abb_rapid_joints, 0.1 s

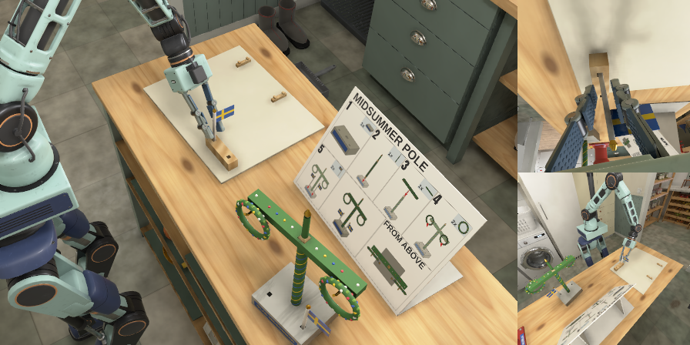R joints -19 42 4 111 -53 48 139, 479 20 80, 11 -56 -82, 96 28 -6, 26. Torso joints 401. Base. Camera 86 -904 1168, 31 53 -79, 87 -49 1
MoveAbsJ [-19.2,42.4,4.4,111.4,-53.1,48.4,139.2], vmax, fine, tool0;
g_MoveTo 25.6;
Set_torso [400.7];
Set_base [0.0,0.0,0.0];

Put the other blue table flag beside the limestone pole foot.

MoveAbsJ [-19.1,43.2,3.8,111.5,-53.8,47.4,139.7], vmax, fine, tool0;
Set_base [-0.1,0.0,0.0];
